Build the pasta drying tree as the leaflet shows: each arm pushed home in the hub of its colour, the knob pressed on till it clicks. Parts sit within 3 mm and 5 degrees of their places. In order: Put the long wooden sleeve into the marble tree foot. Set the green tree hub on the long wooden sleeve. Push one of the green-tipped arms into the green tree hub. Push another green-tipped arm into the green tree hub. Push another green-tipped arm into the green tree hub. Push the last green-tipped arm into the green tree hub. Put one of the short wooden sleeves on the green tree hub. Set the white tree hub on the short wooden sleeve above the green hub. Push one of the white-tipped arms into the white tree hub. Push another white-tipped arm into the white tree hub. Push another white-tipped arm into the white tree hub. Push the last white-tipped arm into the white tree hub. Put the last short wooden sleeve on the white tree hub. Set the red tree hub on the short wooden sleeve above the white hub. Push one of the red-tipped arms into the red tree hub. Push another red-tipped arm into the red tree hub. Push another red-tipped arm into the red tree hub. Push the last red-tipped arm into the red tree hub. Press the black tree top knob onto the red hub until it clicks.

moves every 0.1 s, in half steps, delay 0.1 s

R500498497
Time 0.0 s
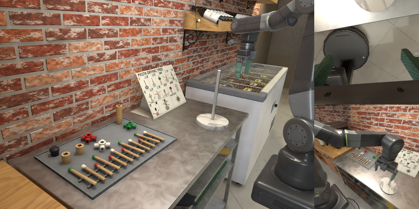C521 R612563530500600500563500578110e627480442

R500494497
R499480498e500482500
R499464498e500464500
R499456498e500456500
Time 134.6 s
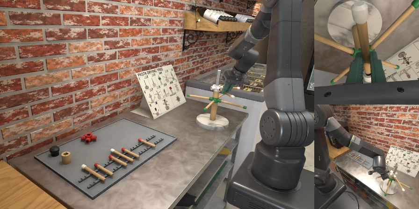C521 R596590541474589537405482475011e602476450

R496498508
R493498515
R494500519
R494498519
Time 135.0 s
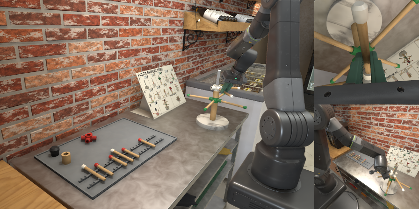C521 R595590544474589537405482476011e601477452

R495498514
R496498508
R498498504
hold
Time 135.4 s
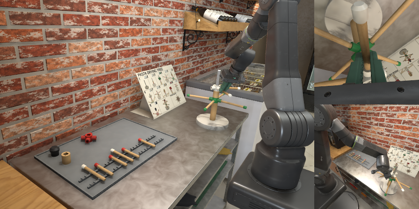C521 R594590547474589537405482476011e601478454

hold
R499498498502500499515
hold
hold
hold
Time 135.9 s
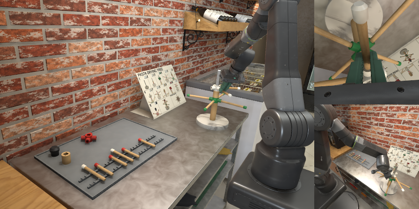C521 R594590547475589537404483476011e601478454

hold
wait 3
R502498496
hold
hold
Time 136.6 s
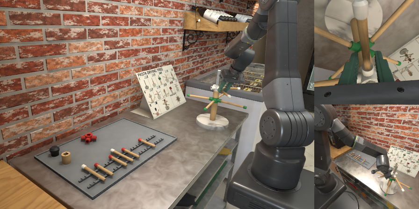C521 R594590547475589537404483476026e601478454

hold
R504484492
R509468486
R509462481502496499500
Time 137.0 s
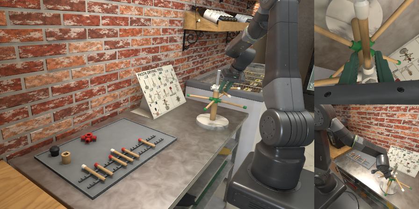C521 R595588546475589537404483476026e601477453

R504466482503488493500
R492472479505472484500
R480476472508458477500
R467484465506446474500
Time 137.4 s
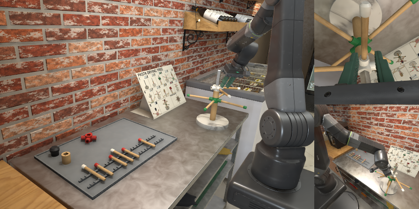C521 R594581541477590536410494458026e601474444

R455492458501440474500
R443504452498438477500
R435512448495438479500
R430520445493436483500
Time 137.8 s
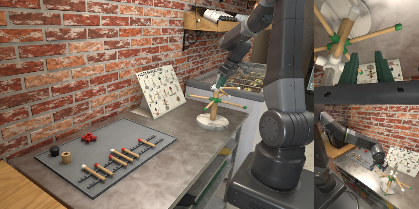C521 R585581533479594527433507426026e599473441

R427524444489436485500
R425528441488436487500
R422528440486436488500
R422530440486436491500
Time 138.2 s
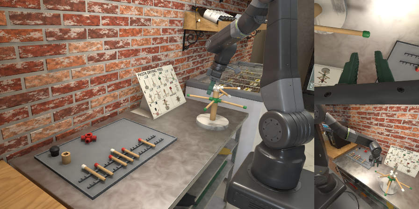C521 R569586521481598510476506403026e593473441

R422532440486434491500
R422534440487434492500
R421534439485436493500
R421534439485436496500
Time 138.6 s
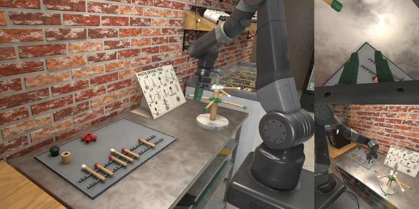C521 R552593509488599493525496403026e584476445

R422532440486434498500
R422532440486434498500
R422534440487436499500
R422534440487436499500
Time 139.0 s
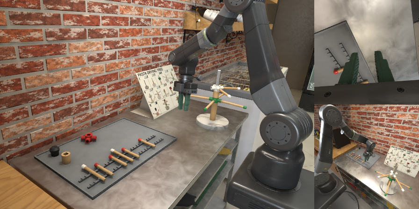C521 R535601496498598478567485428026e571481448

R422534440486434501500
R421534439485434503500
R421534439486436505500
R419534440486436505500
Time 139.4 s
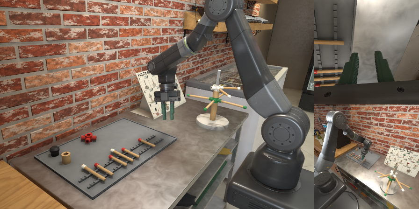C521 R515609482512595470595481476026e552490447

R419536440486434505500
R418538441487434507500
R419538443487436509500
R420538442487436509500
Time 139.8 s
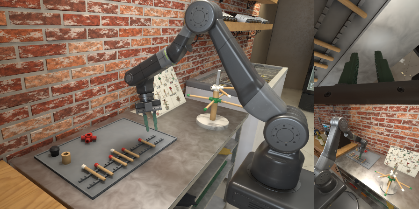C521 R500617471522593470597484520026e540498444

R422538443487436509500
R425538448486440508500
R435536455487446507500
R451532466490454507500
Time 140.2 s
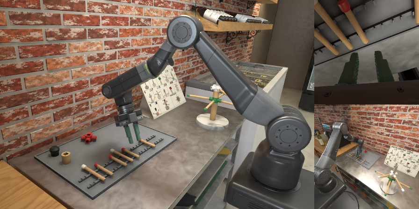C521 R483625459530591472578493562026e526509438

R466526473492464506500
R478518484494474505500
R489512491495484504500
hold
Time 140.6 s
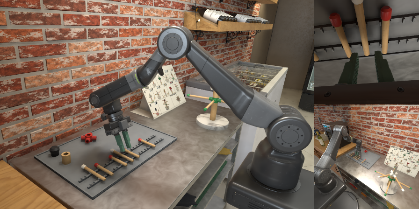C521 R476630454534591475560499580026e518517434

hold
R503498500500500500500
hold
R502502499
R503518500
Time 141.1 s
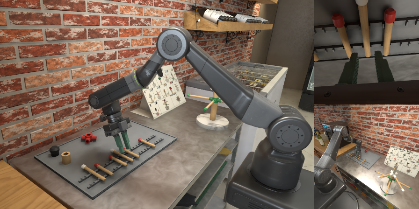C521 R475631454534591475559500581026e518518433

R502536503
R502544503
R503540500
R504524499
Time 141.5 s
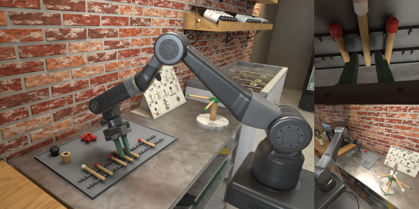C521 R475638454534591475559500581026e515522434

hold
hold
R502498499500500500474
hold
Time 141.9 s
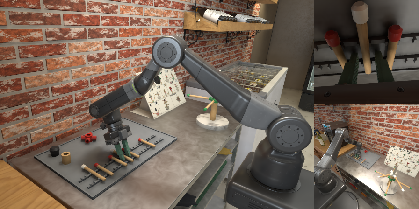C521 R476641454534591475559500581026e514524435

hold
R501498502
hold
R503498500
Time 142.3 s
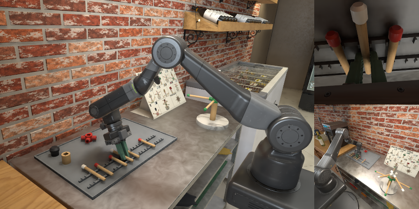C521 R475641454534591475559500581011e514524435

R503496500
R503484500
R503470500
R502460499
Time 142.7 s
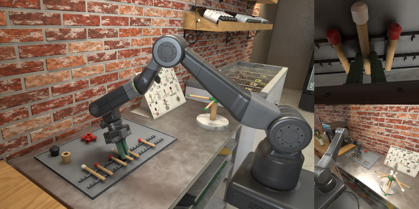C521 R475639454534591475559500581011e515524435

R502458499
R503466500
R503478500
hold
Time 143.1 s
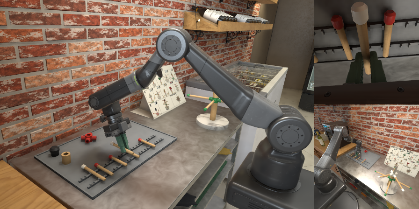C521 R475632454534591475559500581011e517519434

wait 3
R503498500
R504498502
hold
hold
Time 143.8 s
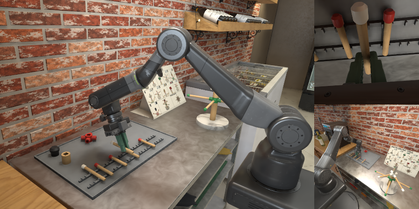C521 R476631454534591475559500581011e518518434

R503498500
hold
R504496502
R513488511498496501500
R525478524498488501500
R543470545497482502500
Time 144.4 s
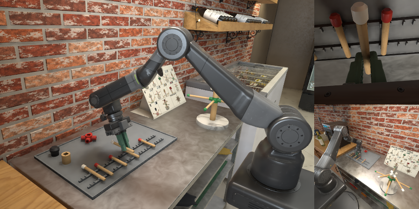C521 R476630455534591475558500582011e518517434

R561464564497480502500
R575460579496478501500
R581460584497478500500
R583462588497480500500
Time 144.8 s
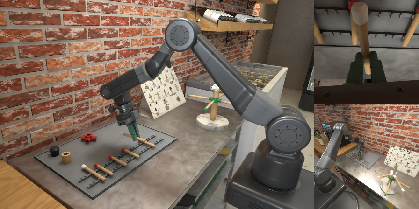C521 R488623468536590478545504589011e525511440

R585464589498480501500
R586466588498480501500
R585466587498482501500
R583464588498482501500
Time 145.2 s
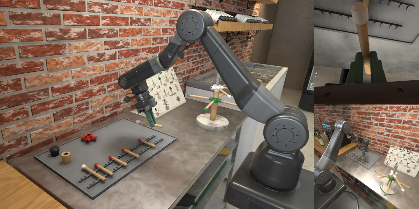C521 R508614490539590482530506595011e538503451

R583464588500482503500
R583464588501482502500
R583466588503482500500
R583466588504480502500
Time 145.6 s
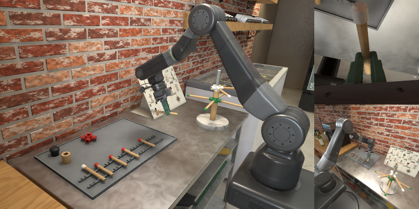C521 R526607509539591486517507598011e549498458

R583466588504480502500
R583466588504480502500
R583466588506480501500
R585464587507480500500
